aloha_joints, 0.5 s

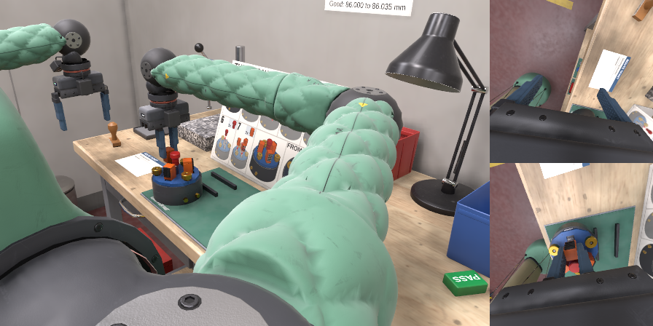R joints 88 -10 -87 80 -93 93 13, 637 399 115, 1 0 -100, 98 -22 1, 21. L joints 76 92 -68 116 93 -96 -77, 564 628 169, 1 0 -100, 98 -19 1, 105. Torso joints 665. Camera 11 -320 508, 72 55 -41, 61 -80 0
[1.329, 1.613, -1.194, 2.021, 1.626, -1.678, -1.345, 0.95, 1.543, -0.183, -1.511, 1.402, -1.623, 1.628, 0.234, 0.19, 0.665]

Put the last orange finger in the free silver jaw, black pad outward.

[1.330, 1.613, -1.193, 2.021, 1.627, -1.680, -1.345, 0.95, 1.528, -0.182, -1.513, 1.402, -1.639, 1.627, 0.234, 0.00, 0.664]
